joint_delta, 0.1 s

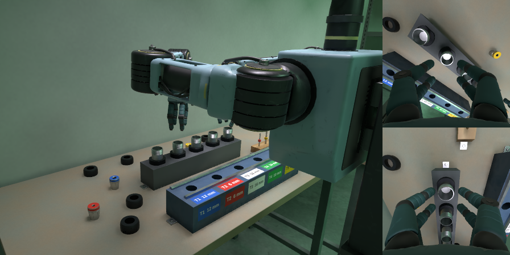R joints 96 44 -101 83 95 -83 -142, 545 -241 158, 0 0 -100, -100 -1 0, 41, tips 19 -28 131, 19 30 132, -19 30 132, -19 -30 132. L joints 94 12 -91 68 -86 91 7, 541 30 199, 0 0 -100, 66 -75 0, 41, tips 19 28 131, 19 -30 132, -19 -30 132, -19 30 132. Torso joints 709. Base. Camera -198 625 490, 71 -63 -31, -66 -75 2

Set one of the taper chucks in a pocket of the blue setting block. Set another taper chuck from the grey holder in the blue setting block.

R500500500500500500500481t500511497i500484496m500484496r500516496 L469502480504478462616480t500488497i500517496m500517496r500483496 B500500500
